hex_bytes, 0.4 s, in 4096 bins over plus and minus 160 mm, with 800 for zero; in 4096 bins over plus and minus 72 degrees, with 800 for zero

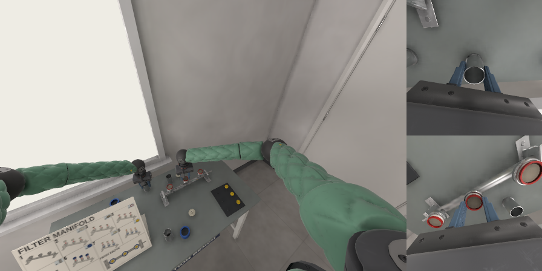R -121 797 594, 0 100 0, -96 0 -26, 37. L -409 866 575, 0 100 0, -97 0 -26, 39. Base. Camera 1710, 0 59 81, 100 0 0

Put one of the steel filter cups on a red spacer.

8038017B87FF807800819800802804800800800FF6800800800
